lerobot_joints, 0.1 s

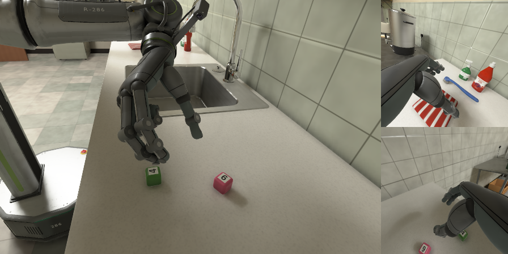R joints 7 58 79 1 -106 151, 422 -893 1048, 22 -63 -75, -90 -43 10, 73, tips 18 10 148, 28 100 149, 8 100 149, -12 48 79, -26 47 71. L joints 6 15 123 -2 -64 75, 649 314 1085, 67 -41 -62, -62 -77 -16, 114, tips 18 13 147, 25 -124 148, 5 -124 149, -15 -125 145, -33 -123 122. Torso joints 902. Camera 318 -1121 1241, 40 73 -55, 89 -45 6
{"right_j1.pos": 7.4, "right_j2.pos": 58.1, "right_j3.pos": 79.0, "right_j4.pos": 1.4, "right_j5.pos": -106.2, "right_j6.pos": 150.7, "right_grip.pos": 64, "right_thumb_x.pos": 18.2, "right_thumb_y.pos": 9.7, "right_thumb_z.pos": 148.2, "right_index_x.pos": 28.0, "right_index_y.pos": 100.4, "right_index_z.pos": 149.4, "right_middle_x.pos": 7.5, "right_middle_y.pos": 100.3, "right_middle_z.pos": 149.1, "right_ring_x.pos": -11.9, "right_ring_y.pos": 47.7, "right_ring_z.pos": 79.0, "right_little_x.pos": -25.7, "right_little_y.pos": 46.9, "right_little_z.pos": 71.0, "left_j1.pos": 6.1, "left_j2.pos": 14.9, "left_j3.pos": 123.1, "left_j4.pos": -1.9, "left_j5.pos": -63.7, "left_j6.pos": 74.9, "left_grip.pos": 100, "left_thumb_x.pos": 17.9, "left_thumb_y.pos": 12.6, "left_thumb_z.pos": 147.0, "left_index_x.pos": 25.1, "left_index_y.pos": -124.1, "left_index_z.pos": 148.4, "left_middle_x.pos": 4.8, "left_middle_y.pos": -124.5, "left_middle_z.pos": 149.1, "left_ring_x.pos": -14.9, "left_ring_y.pos": -125.3, "left_ring_z.pos": 144.7, "left_little_x.pos": -33.4, "left_little_y.pos": -123.0, "left_little_z.pos": 122.4, "t1.pos": 902.2}

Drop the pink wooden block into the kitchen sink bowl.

{"right_j1.pos": 17.2, "right_j2.pos": 51.2, "right_j3.pos": 69.5, "right_j4.pos": -3.5, "right_j5.pos": -106.0, "right_j6.pos": 153.7, "right_grip.pos": 59, "right_thumb_x.pos": 18.2, "right_thumb_y.pos": 10.7, "right_thumb_z.pos": 148.2, "right_index_x.pos": 28.0, "right_index_y.pos": 99.4, "right_index_z.pos": 149.4, "right_middle_x.pos": 7.5, "right_middle_y.pos": 99.3, "right_middle_z.pos": 149.1, "right_ring_x.pos": -11.9, "right_ring_y.pos": 47.7, "right_ring_z.pos": 78.0, "right_little_x.pos": -24.7, "right_little_y.pos": 46.9, "right_little_z.pos": 71.0, "left_j1.pos": 6.0, "left_j2.pos": 14.9, "left_j3.pos": 123.2, "left_j4.pos": -1.8, "left_j5.pos": -63.7, "left_j6.pos": 74.9, "left_grip.pos": 100, "left_thumb_x.pos": 17.9, "left_thumb_y.pos": 12.6, "left_thumb_z.pos": 147.0, "left_index_x.pos": 25.1, "left_index_y.pos": -124.1, "left_index_z.pos": 148.4, "left_middle_x.pos": 4.8, "left_middle_y.pos": -124.5, "left_middle_z.pos": 149.1, "left_ring_x.pos": -14.9, "left_ring_y.pos": -125.3, "left_ring_z.pos": 144.7, "left_little_x.pos": -33.4, "left_little_y.pos": -123.0, "left_little_z.pos": 122.4, "t1.pos": 902.2}
